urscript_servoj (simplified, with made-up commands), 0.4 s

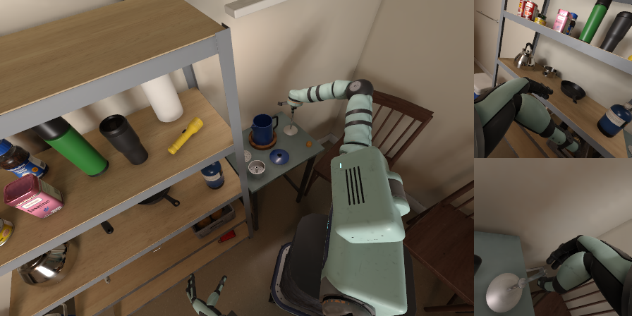R joints 18 116 -45 92 -128 67 -96, 337 -714 174, 0 -7 -100, 2 -100 7, 25, tips 13 20 104, 18 57 105, 4 57 105. L joints -51 101 51 137 35 -11 145, 417 237 312, 27 -88 -39, -95 -31 2, 81, tips 13 10 103, 18 -89 104, 3 -89 105. Torso joints 232. Base. Camera 243 260 1023, 28 -53 -80, -93 -34 -10
right: servoj([0.3219, 2.0307, -0.7941, 1.6047, -2.2324, 1.1704, -1.6750])
right: rq_move(176)
right: set_thumb([0.013, 0.020, 0.104])
right: set_index([0.018, 0.057, 0.105])
right: set_middle([0.004, 0.057, 0.105])
left: servoj([-0.8986, 1.7592, 0.8972, 2.3909, 0.6112, -0.1961, 2.5241])
left: rq_move(0)
left: set_thumb([0.013, 0.010, 0.103])
left: set_index([0.018, -0.089, 0.104])
left: set_middle([0.003, -0.089, 0.105])
set_torso([0.232])
set_base([0.000, 0.000, 0.0000])

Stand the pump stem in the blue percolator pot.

right: servoj([0.3109, 1.9911, -0.7926, 1.5979, -2.2759, 1.1693, -1.6448])
right: rq_move(216)
right: set_thumb([0.013, 0.026, 0.105])
right: set_index([0.018, 0.050, 0.105])
right: set_middle([0.004, 0.050, 0.105])
set_base([0.000, 0.000, 0.0001])
